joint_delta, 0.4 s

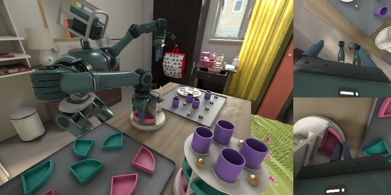R joints 116 61 -115 110 -78 84 -124, 423 -288 863, -1 1 -100, -18 -98 0, 9. L joints 137 31 -115 84 -51 97 39, 460 170 1067, 0 0 -100, -12 -99 0, 110. Torso joints 258. Base. Camera 515 -791 1240, -13 88 -46, 99 15 2

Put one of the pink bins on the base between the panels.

R496508505499508491492501 B500500500
